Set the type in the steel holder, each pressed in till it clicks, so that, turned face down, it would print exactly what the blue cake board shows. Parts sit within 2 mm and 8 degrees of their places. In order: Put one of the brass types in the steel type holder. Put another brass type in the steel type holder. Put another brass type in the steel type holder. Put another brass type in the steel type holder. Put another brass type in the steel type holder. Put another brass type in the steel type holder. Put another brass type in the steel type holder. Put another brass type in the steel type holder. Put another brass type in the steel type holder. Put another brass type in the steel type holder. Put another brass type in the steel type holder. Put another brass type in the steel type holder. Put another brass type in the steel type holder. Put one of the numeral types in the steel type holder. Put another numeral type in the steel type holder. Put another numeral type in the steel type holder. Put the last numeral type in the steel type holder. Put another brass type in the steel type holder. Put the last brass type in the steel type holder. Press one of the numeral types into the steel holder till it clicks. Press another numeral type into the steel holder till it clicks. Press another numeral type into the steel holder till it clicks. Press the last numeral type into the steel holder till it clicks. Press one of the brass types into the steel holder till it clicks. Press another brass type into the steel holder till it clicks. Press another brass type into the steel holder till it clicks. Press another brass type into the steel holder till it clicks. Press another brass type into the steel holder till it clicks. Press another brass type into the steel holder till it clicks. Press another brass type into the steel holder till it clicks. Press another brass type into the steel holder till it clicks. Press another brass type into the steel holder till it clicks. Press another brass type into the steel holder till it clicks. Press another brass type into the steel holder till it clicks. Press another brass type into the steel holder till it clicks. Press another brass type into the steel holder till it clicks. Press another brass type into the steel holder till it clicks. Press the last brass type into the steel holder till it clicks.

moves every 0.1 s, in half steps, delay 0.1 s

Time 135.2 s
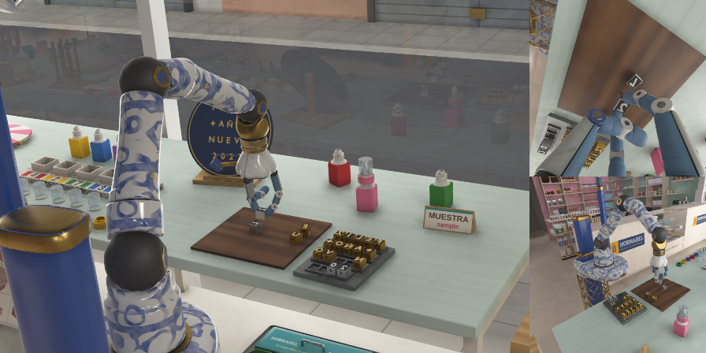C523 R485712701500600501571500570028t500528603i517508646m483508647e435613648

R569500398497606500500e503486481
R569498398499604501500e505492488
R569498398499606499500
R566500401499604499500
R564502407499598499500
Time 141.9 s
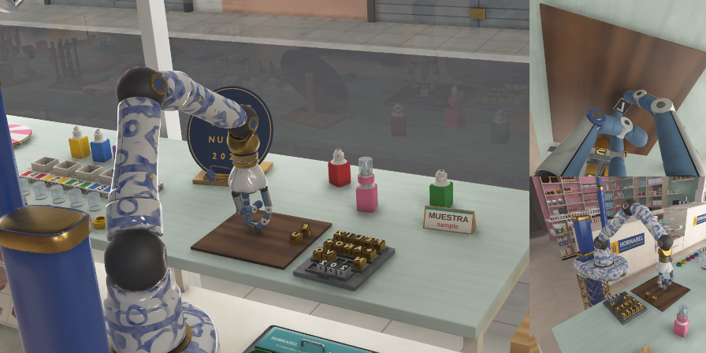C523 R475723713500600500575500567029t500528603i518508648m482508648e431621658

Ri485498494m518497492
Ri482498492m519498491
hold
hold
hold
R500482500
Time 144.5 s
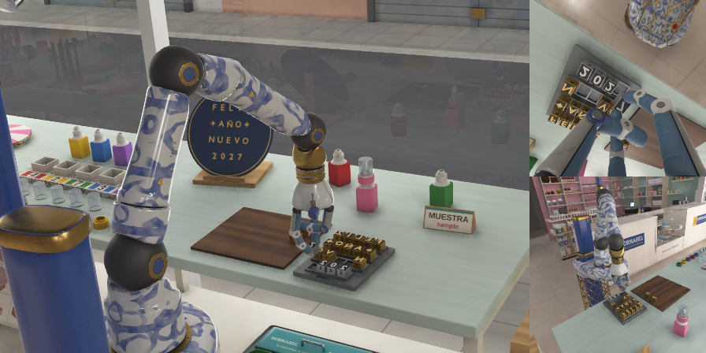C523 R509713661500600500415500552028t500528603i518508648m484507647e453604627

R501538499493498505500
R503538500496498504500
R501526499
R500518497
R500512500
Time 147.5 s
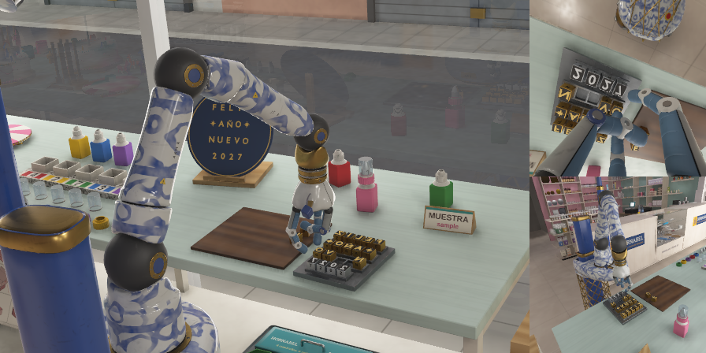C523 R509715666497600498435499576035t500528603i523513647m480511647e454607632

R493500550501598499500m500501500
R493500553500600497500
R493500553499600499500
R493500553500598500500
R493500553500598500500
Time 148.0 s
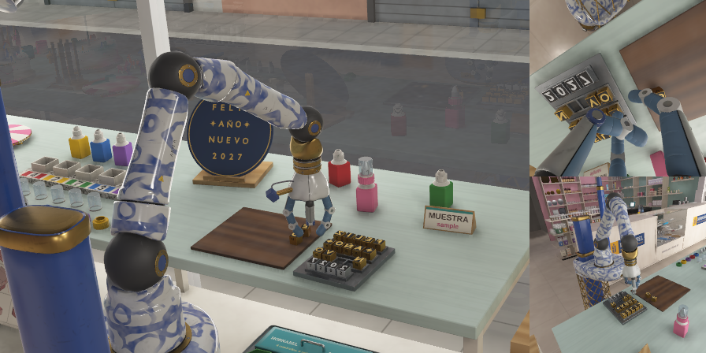C523 R508715678498600500510500599036t500528603i523513647m480512647e450611641

R492500552500600500500
R492502552499600499500e473528546
R493500550499598499500e472532547
R493500553499600499500
R495502551500598500500
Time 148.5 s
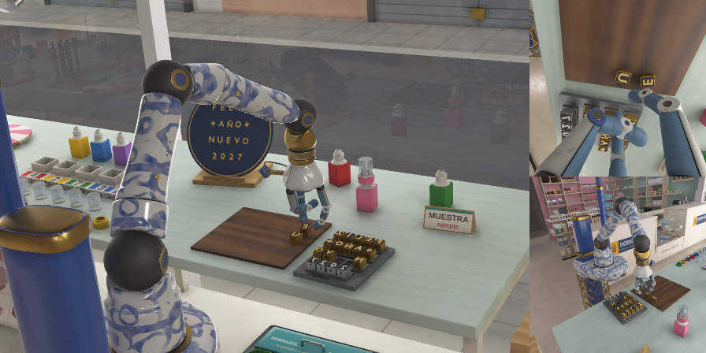C523 R506715692499600500585500553036t500528603i523513647m480512647e445618653

R494506549500594500500
R494512543499584499500
R495514533500562500500
R498514520500538500500
R499508507500518500500
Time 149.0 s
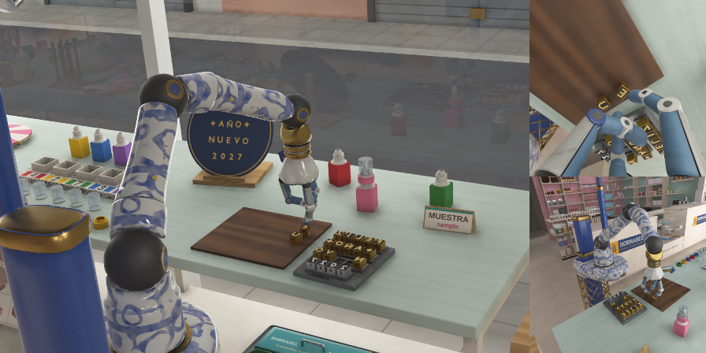C523 R505717704500600500597500476036t500528603i523513647m480512647e441628663

hold
hold
hold
R500512500500502500500
R500522500
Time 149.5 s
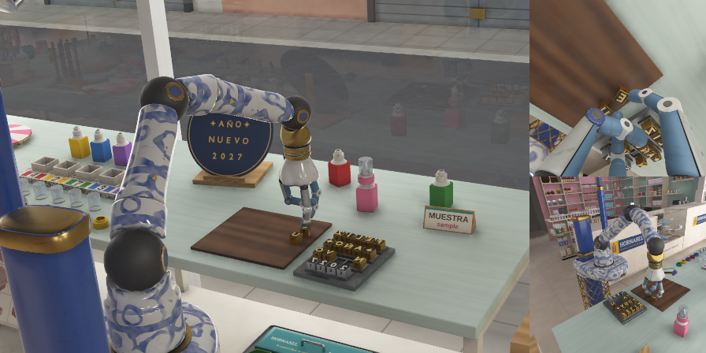C523 R505718705500600500596500471036t500528603i523513647m480512647e441629663

R500526500
R500522500
hold
R500504500
hold
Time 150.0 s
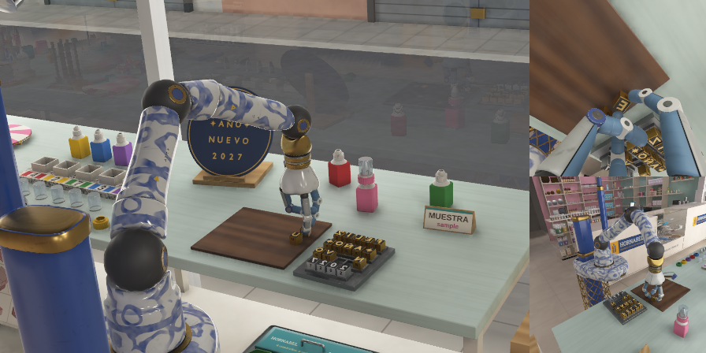C523 R505723705500600499595500470036t500528603i523513647m480512647e442631665

hold
Ri492496500m505497500
hold
hold
Ri491495498m505498499
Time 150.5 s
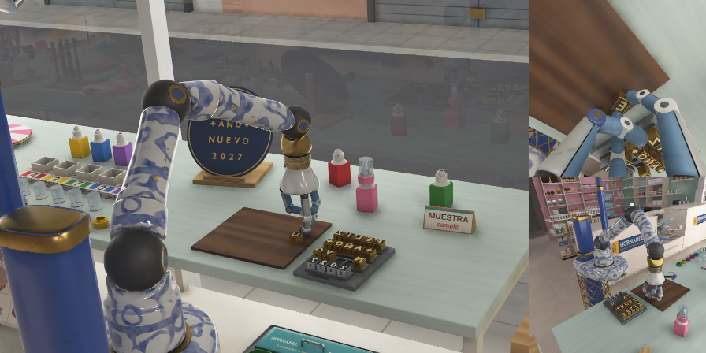C523 R505723705500600499595500470031t500528603i519511648m482510647e442631665

Ri489494496m508497498
Ri486494495m511497497
Ri485495493m514498495
Ri484498493m517498494
Ri483500492m520499492
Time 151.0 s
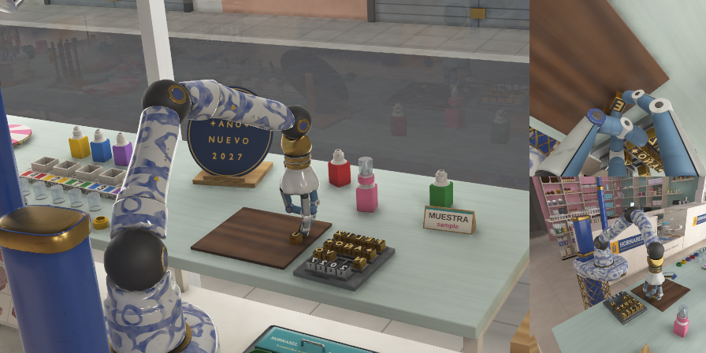C523 R505723705500600499595500470028t500528603i517506647m482508648e442631665

hold
hold
R500480500
R500462500e491488492
R502454494500502500500e491484489
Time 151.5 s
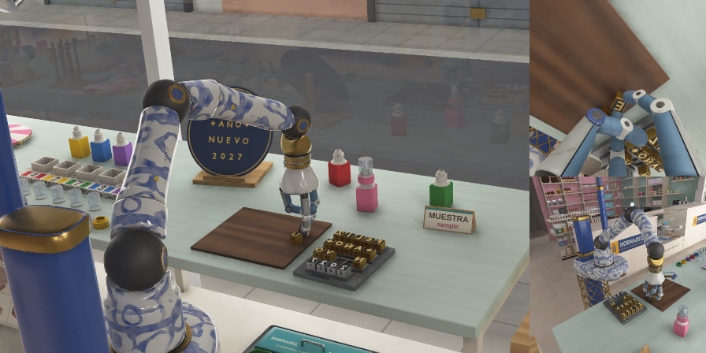C523 R505721705500600500595500470029t500528603i517507647m483509648e441629664

R508456485500506500500e495482488
R520466459500512500500
R533478430500520500500
R545488401500530500500
R552494383500536500500
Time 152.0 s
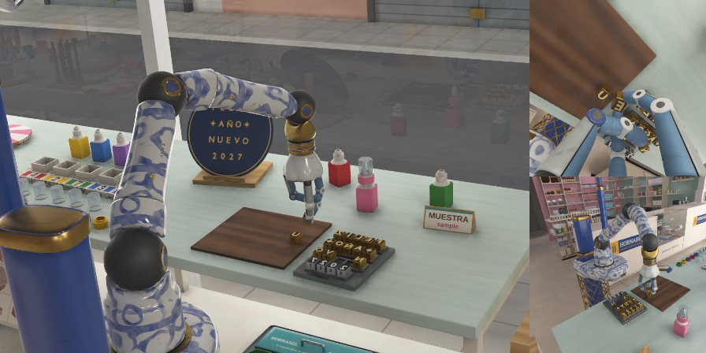C523 R508712697500600500592500462029t500528603i517508647m483510648e441624660

R552500381500536500500
R547502392499532499500
R535504421497522500500e519498490
R522504450497514500500e513504498
R511502478
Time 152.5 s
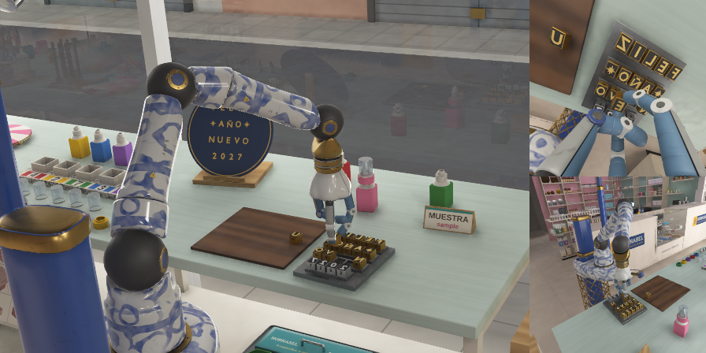C523 R521713668500600500577500436029t500528603i517508647m483510648e448620653

R504500493500502500500
hold
hold
R499518501497502503500
R497538500496504504500
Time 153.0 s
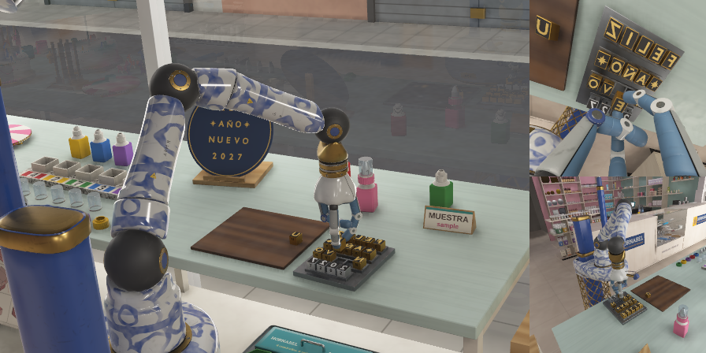C523 R522713666500600500576500435029t500528603i517508647m483510648e449620654

R500538500
R501526499
R499518499
R500514500
R500506500
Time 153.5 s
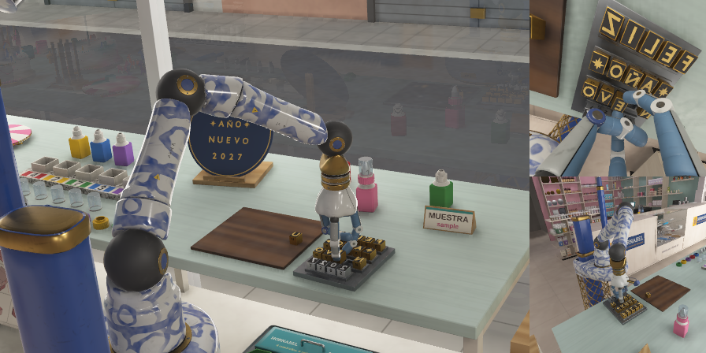C523 R521721666498600498575501434029t500528603i517508647m483510648e451624656

hold
hold
hold
R500500500i506503500m497502500
Ri509505500m496503500
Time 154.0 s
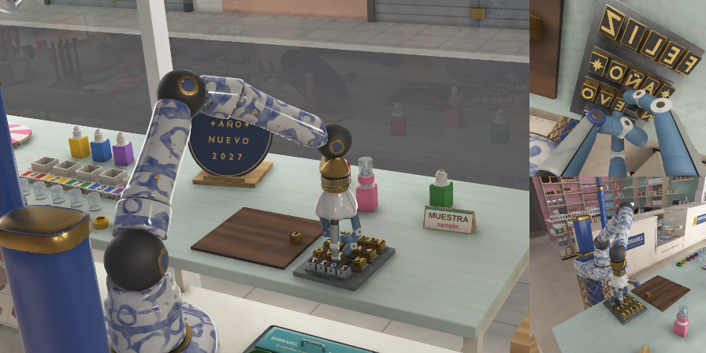C523 R521722666498600498575501434030t500528603i518508647m483510648e451624656

Ri510506500m495503500
Ri508505500
Ri506503501m500499500
R501500501500500503500i503502503m502498501
Ri500499504m504496501
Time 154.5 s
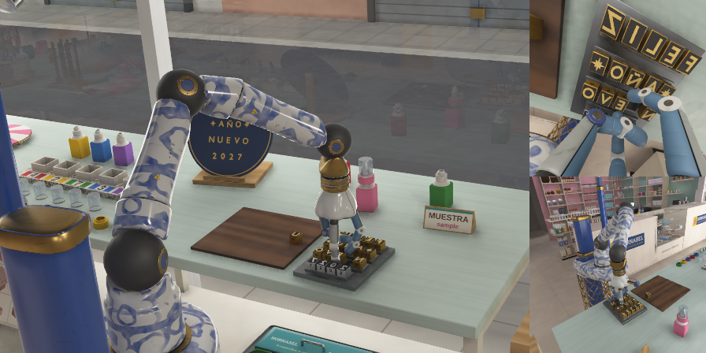C523 R521721666498600498575501434036t500528603i523511646m480512648e451624656

R501502501500500500500i496497503m503498501
Ri496496502m501500499
Ri496496500
Ri497497498m500502498
Ri499499496m501503498
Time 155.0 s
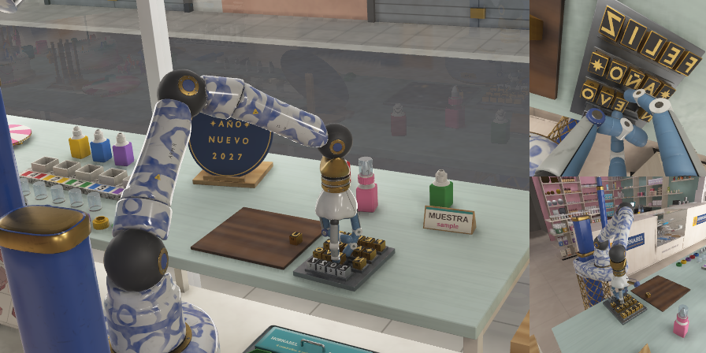C523 R522722666497600498575501434031t500528603i519507649m481510648e451624656

R499498499i505504497
R500486497i507506498m502502500
R500474500i506506498m502500501
R498470506i500502500m500498501
R490472515500498500500i497499501m499498500
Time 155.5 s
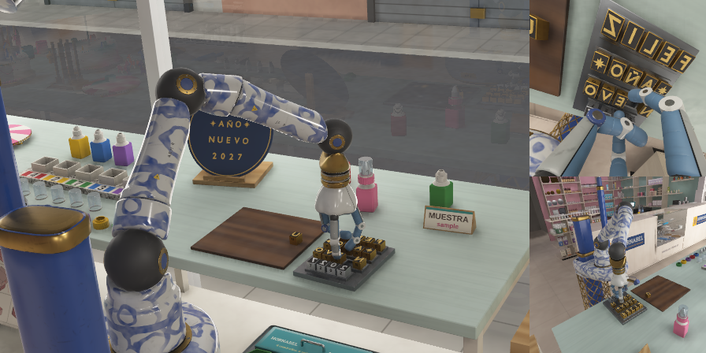C523 R521718667497600499575501434036t500528603i524513645m482512647e450622655

R471478536500496500500i496499502
R454486558501494499500i497499501
R440494580501492499500m499500500e450502517
R430500591501492499500
R429508592501492499500
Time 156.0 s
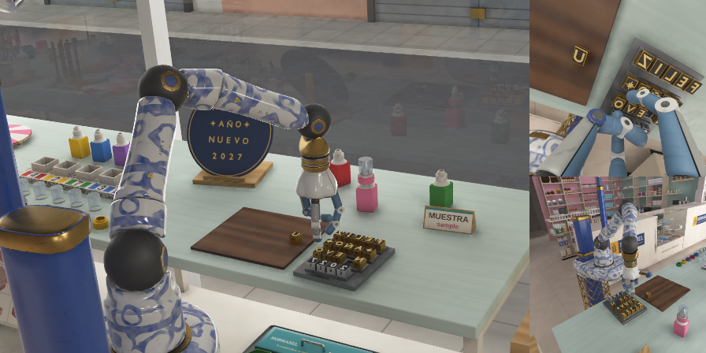C523 R511714680499600499578501437033t500528603i520511647m481511647e442621656

R437512580501492499500
R454514561501494499500
R471516539
R487510518
hold
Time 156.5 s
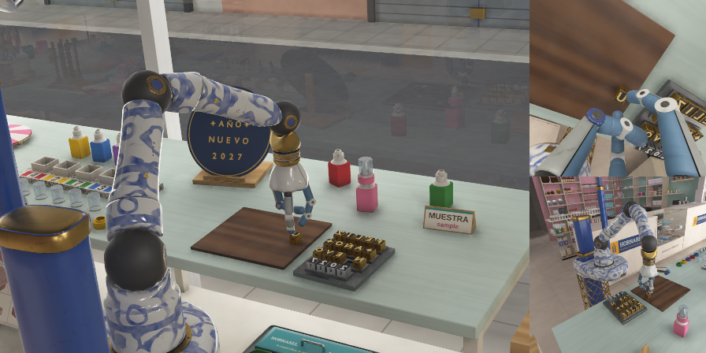C523 R498718697500600499581500441033t500528603i520511647m481511647e433624660

hold
hold
Ri503502500m496502500
hold
hold
hold
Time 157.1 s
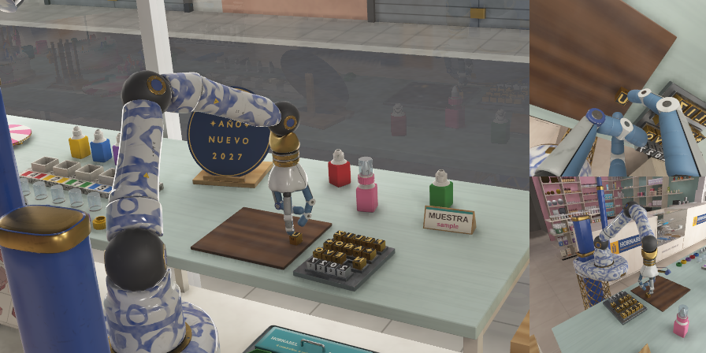C523 R498718697500600500581500441038t500528603i523513647m477513647e433624661

hold
hold
hold
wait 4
R500512500
R499524501500502500500
